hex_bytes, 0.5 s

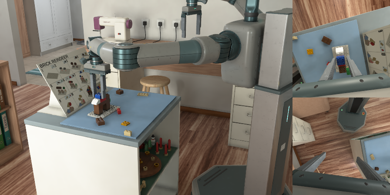R 267 356 1971, 0 100 0, -72 0 -70, 128. L -246 573 1518, 0 100 0, -87 0 50, 44. Camera 685, -1 36 93, 100 2 0

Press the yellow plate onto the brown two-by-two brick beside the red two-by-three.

8098017FC8008007FE0008107BB63E7FD80180EA74
